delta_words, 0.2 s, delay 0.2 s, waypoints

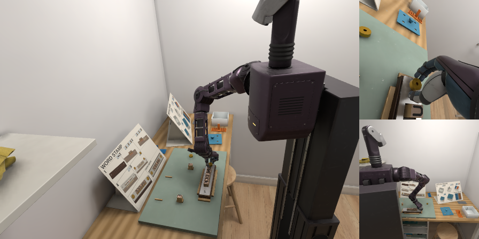R 93 769 931, 0 100 0, 60 0 80, 30, tips 12 18 104, 20 60 105, 5 60 105, -8 34 56, -18 33 50. Base. Camera 835, -5 45 89, 99 11 0

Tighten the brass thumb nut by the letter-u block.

R right 1 away 1 tipaway 0 open 1t500499500m500500500r500500500l500500500 B500500501
